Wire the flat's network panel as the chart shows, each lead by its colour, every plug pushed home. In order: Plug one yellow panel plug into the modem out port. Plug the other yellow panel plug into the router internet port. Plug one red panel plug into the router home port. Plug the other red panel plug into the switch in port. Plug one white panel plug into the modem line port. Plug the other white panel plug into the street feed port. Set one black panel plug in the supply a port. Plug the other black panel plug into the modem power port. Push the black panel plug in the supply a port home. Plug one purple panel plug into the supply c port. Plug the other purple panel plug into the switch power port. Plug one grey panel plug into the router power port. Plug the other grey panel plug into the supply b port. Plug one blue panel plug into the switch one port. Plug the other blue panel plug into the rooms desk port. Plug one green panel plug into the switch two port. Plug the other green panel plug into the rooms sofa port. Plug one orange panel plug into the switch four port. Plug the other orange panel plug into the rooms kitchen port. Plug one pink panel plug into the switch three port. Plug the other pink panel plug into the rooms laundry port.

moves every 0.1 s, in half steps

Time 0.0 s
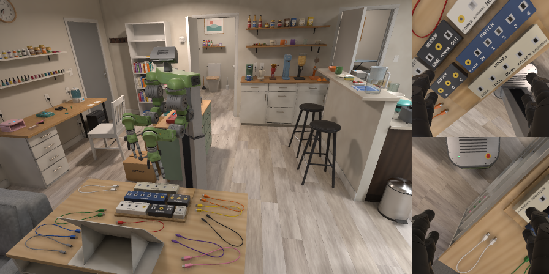C525 R360694611500600500557500418126t518426647i518574647m482574647r482426647e381655682 L413694546500600500443500582126t518574647i518426647m482426647r482574647e439656614

R500498503 L500498503
hold
Re500498500 Le499514496
R502500503
hold
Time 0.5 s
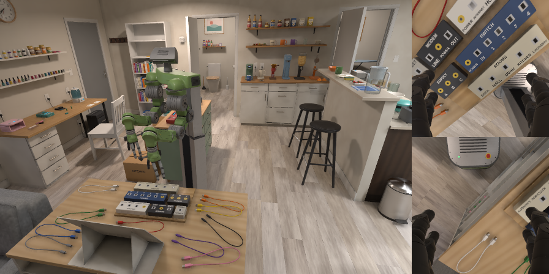C525 R360694611500600500557500418126t518426647i518574647m482574647r482426647e381655682 L413694546500600500443500582126t518574647i518426647m482426647r482574647e439658613

L502498503
hold
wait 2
B500501502
B500502507
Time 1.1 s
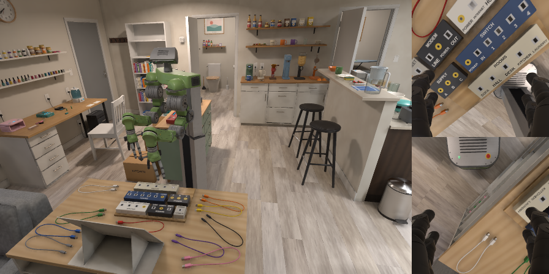C525 R361694611500600500557500418126t518426647i518574647m482574647r482426647e381654681 L413694546500600500443500582126t518574647i518426647m482426647r482574647e439658613

B499505514
B498507522
B498510528
B497512535
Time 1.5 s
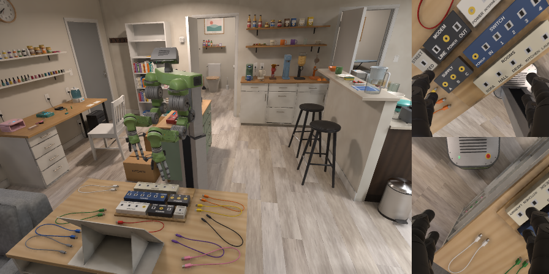C525 R366694605500600500562500421126t518426647i518574647m482574647r482426647e382654677 L422694543500600500438500579126t518574647i518426647m482426647r482574647e445658612

B497515541
B496517548
B496519554
B495520559
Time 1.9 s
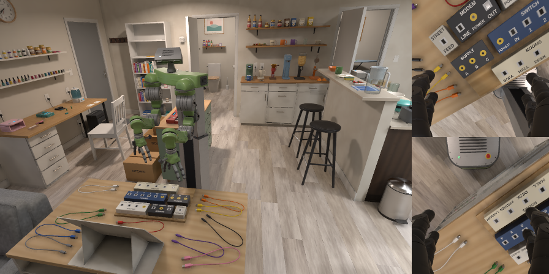C525 R382694593500600500571500430126t518426647i518574647m482574647r482426647e388654666 L445694538500600500429500570126t518574647i518426647m482426647r482574647e459658609

B495522564
B494523569
B494525574
B493526577
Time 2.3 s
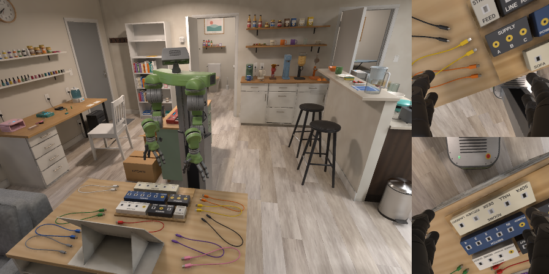C525 R406694578500600500584500445126t518426647i518574647m482574647r482426647e399654651 L479694537500600500416500555126t518574647i518426647m482426647r482574647e479658610

B493528580
B492529584
B492530586
B492530588
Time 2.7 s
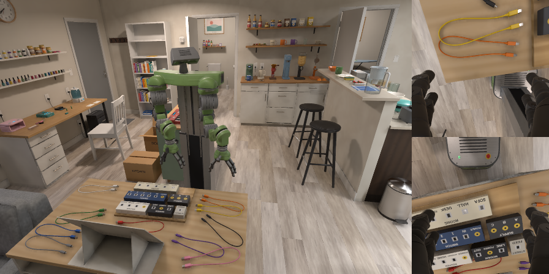C525 R440694567500600500594500466126t518426647i518574647m482574647r482426647e415654637 L520694545500600500406500534126t518574647i518426647m482426647r482574647e503658615

B492530589
B492530590
B492531589
B492531589
